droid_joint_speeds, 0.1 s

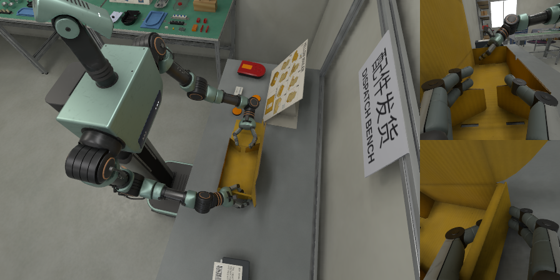R joints -12 -6 96 40 -41 53, 502 -99 39, 71 45 -54, 36 -89 -28, 14, tips 0 7 134, 12 38 148, -12 38 147. L joints 18 14 48 93 -98 -32, 460 137 88, -3 -99 -11, -99 4 -13, 52, tips 0 33 145, 12 -35 147, -12 -36 147. Torso joints 801. Base. Camera 484 -371 1076, -18 44 -88, 97 22 -9

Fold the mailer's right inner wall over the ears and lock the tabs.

[-0.01, 0.00, 0.02, 0.00, 0.00, 0.01, 1.00, 0.000, 0.000, 0.000, 0.000, 0.000, 0.000, 0.000, 0.000, 0.000, -0.02, 0.00, 0.03, 0.01, 0.00, 0.02, 0.57, 0.000, 0.000, 0.000, 0.000, 0.000, 0.000, 0.000, 0.000, 0.000, -0.002, 0.000, 0.000, 0.00]
